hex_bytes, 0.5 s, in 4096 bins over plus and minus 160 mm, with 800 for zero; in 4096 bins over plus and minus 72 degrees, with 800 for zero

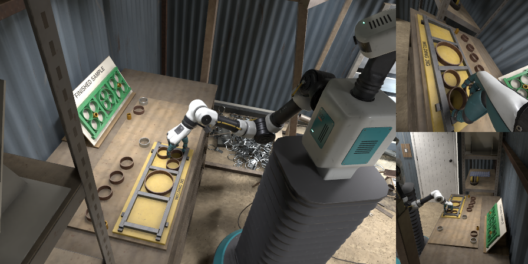R -17 901 876, -1 100 -1, -83 -2 -55, 40, tips 14 10 124, 15 86 126, 6 45 62, -10 43 56, -22 42 51. Base. Camera 959, 6 66 75, 100 -9 0

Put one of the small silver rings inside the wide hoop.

7196FA6FC7F88096F28EE80180C8018017EF7FF8007F686E8047E68678067E4850800800800
